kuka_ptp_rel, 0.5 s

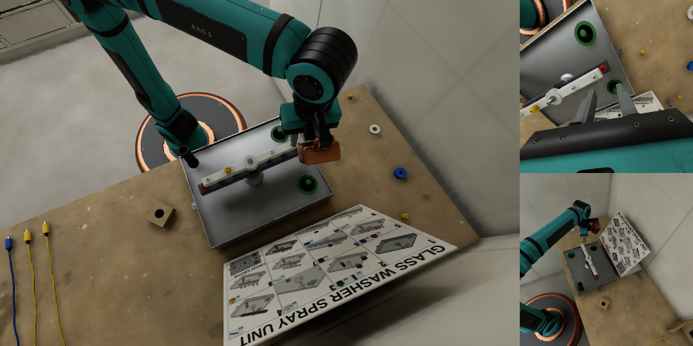R joints -42 -3 97 0 86 51, 480 373 197, 0 -1 -100, 15 99 -1, 36. Camera 725 220 712, -36 6 -93, 29 95 -6

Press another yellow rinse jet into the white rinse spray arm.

PTP_REL {A1 -5.07, A2 5.89, A3 2.67, A4 -0.09, A5 -8.63, A6 -3.80}
